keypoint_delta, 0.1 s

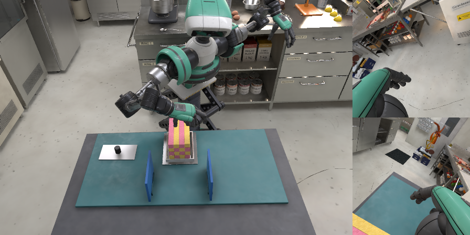R 17 731 794, 17 96 21, 98 -18 3, 96, tips 15 -11 123, 24 104 125, 6 104 125, -10 40 66, -21 39 59. L 508 683 1340, 0 100 0, -66 0 75, 96, tips 15 12 123, 21 -106 124, 4 -106 125, -13 -107 122, -28 -104 102. Base. Camera 933, -3 66 75, 100 5 0

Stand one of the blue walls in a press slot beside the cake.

R514505488503500503502497507t500500500i500501500m500500500r500500500l500500500 L500500500 B500500500
